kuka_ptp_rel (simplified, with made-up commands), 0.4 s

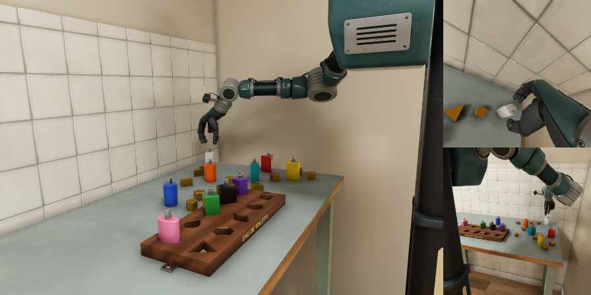R joints 41 47 -43 79 35 -60 41, 646 -330 112, 0 0 -100, 96 -27 0, 44, tips 15 17 124, 24 76 125, 6 77 126, -10 40 66, -21 39 59. Torso joints 844. Base. Camera -19 734 316, 49 -85 -18, -87 -49 -3

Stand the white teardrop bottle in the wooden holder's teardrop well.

PTP_REL {A1 0.61, A2 -1.25, A3 0.03, A4 -4.63, A5 -0.33, A6 2.12, A7 -1.35}
GRIP(44.0)
